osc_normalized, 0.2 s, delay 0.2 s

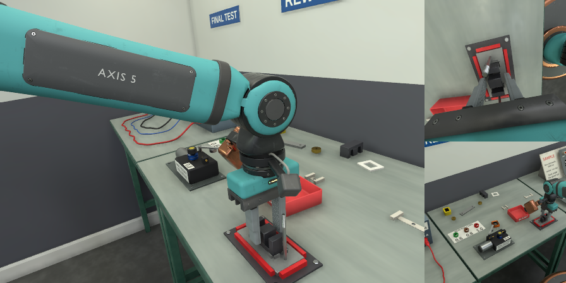R 427 -151 41, 0 0 -100, -97 24 0, 40. Camera 129 -408 357, 58 74 -34, 75 -65 -12

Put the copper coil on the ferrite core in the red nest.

[0.008, 0.004, 0.239, 0.000, 0.000, 0.000, 0.28]
